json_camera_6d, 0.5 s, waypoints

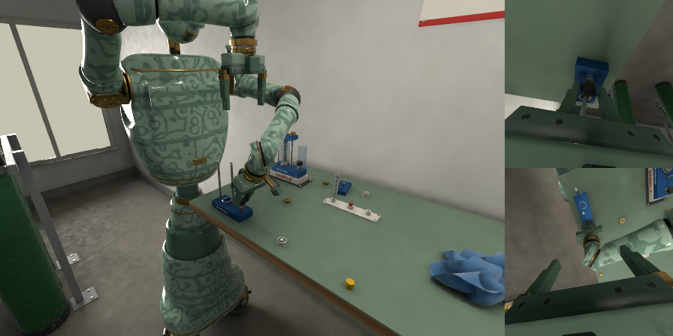R -21 -177 640, 1 92 39, 76 -26 60, 110. L -34 106 780, -30 69 66, -73 28 -62, 35. Base. Camera 467, -1 -92 -39
{"right": {"position": [-0.021, -0.177, 0.640], "rotation": [-0.655, -0.288, 0.699, 0.756, -0.262, 0.600], "gripper": 0.110}, "left": {"position": [-0.034, 0.106, 0.780], "rotation": [0.612, 0.668, -0.423, -0.732, 0.276, -0.623], "gripper": 0.035}, "base": [0.000, 0.000, 0.000]}

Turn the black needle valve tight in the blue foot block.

{"right": {"position": [-0.021, -0.177, 0.641], "rotation": [-0.655, -0.287, 0.699, 0.756, -0.261, 0.601], "gripper": 0.110}, "left": {"position": [-0.034, 0.104, 0.782], "rotation": [0.851, 0.300, 0.431, 0.316, 0.364, -0.876], "gripper": 0.035}, "base": [0.000, 0.000, 0.000]}
